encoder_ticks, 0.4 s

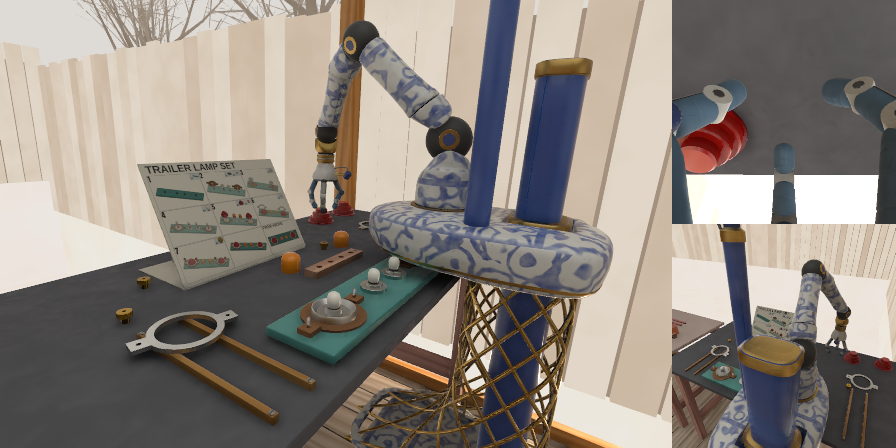R joints -17 40 -36 110 35 41 -99, 491 -83 87, 0 0 -100, 50 86 0, 61, tips 0 -39 146, 34 19 147, -33 19 147. Torso joints 584. Base. Camera -212 921 319, 53 -82 -23, -83 -55 3
1851,2506,1639,3299,2449,2515,918,61,0,-39,146,34,19,147,-33,19,147,584,0,0,2048

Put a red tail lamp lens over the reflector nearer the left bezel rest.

1956,2577,1642,3114,2425,2625,907,62,0,-38,146,34,19,147,-33,19,147,584,0,0,2048
